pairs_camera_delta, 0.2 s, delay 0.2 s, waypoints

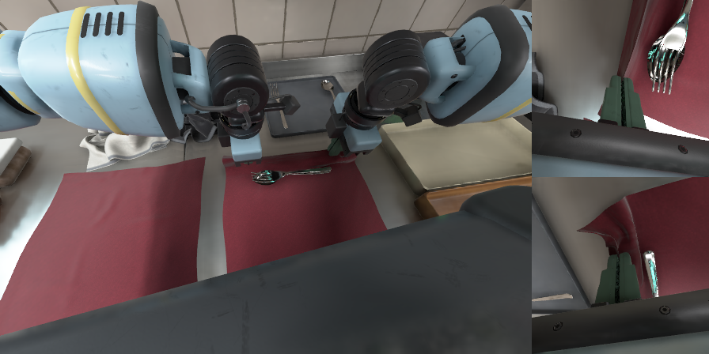R 159 -65 451, -4 36 93, 15 93 -35, 2. L -40 -45 434, -2 36 93, 14 92 -36, 2. Base. Head -14 57. Camera 389, 0 -54 -84

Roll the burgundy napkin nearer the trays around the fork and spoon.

R: position x=+1 y=+5 z=-7 rotation rx=+2.6 ry=-0.2 rz=+0.1 | L: position x=+2 y=+3 z=-9 rotation rx=+2.7 ry=-0.4 rz=+0.2 grip=-1
